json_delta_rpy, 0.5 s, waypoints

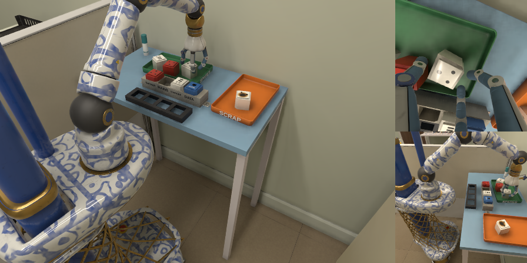R 603 118 931, 0 1 -100, -1 -100 -1, 65, tips 0 -77 147, 19 10 147, -19 11 147. Base. Camera -185 -598 1527, 55 49 -67, 66 -75 0

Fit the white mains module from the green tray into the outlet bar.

{"arm": {"position": {"x": 0.3, "y": 5.6, "z": 0.0}, "rotation": {"roll": 0.1, "pitch": -0.1, "yaw": 0.1}, "grip": 0.20, "thumb": {"thumb_x": 0.0, "thumb_y": 22.1, "thumb_z": 0.0}, "index": {"index_x": -10.6, "index_y": -5.4, "index_z": 0.0}, "middle": {"middle_x": 9.1, "middle_y": -5.3, "middle_z": 0.0}}, "base": {"forward": 0.5, "left": -0.3, "turn_left": 0.0}}
